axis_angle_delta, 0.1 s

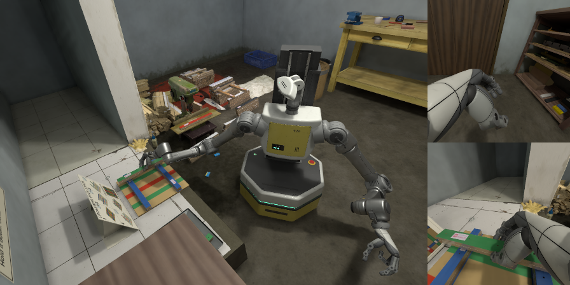R 281 -902 84, 49 -34 -80, -57 -82 0, 26, tips 15 29 134, 26 71 136, 7 72 135, -11 46 60. L 636 386 158, 58 -46 -67, -62 -79 0, 50, tips 13 -17 134, 25 -84 135, 7 -84 136, -11 -44 71. Base. Camera 1228 -62 1159, -75 -26 -61, -28 96 -5

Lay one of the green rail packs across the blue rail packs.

right position: 0.1 -0.1 -1.0; rotation: -0.91 0.42 0.02 0.5; gripper: 1.1; thumb: 0.1 3.6 -1.4; index: -0.3 -1.9 -0.6; middle: -0.1 -1.7 -0.8; ring: 0.0 0.0 0.0
left position: 0.0 0.0 0.0; rotation: -1.00 0.02 0.01 0.1; gripper: 5.0; thumb: 0.0 0.0 0.0; index: 0.0 0.0 0.0; middle: 0.0 0.0 0.0; ring: 0.0 0.0 -0.1
base: 0.0 0.0 0.0
